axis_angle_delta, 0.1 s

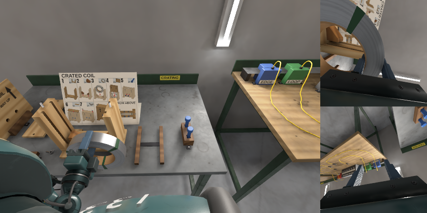R 451 -326 386, 71 0 -70, 1 100 0, 60. L 309 352 244, 94 35 0, 0 0 100, 40. Base. Head 19 43. Camera 108 29 680, 69 24 -69, 33 -94 0

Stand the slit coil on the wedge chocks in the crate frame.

right position: 0.0 -0.1 0.0; rotation: 0.99 -0.06 0.15 0.1
left position: 0.0 -0.1 0.5; rotation: 0.29 -0.95 -0.09 0.6; gripper: 3.0
base: -1.5 2.9 0.1
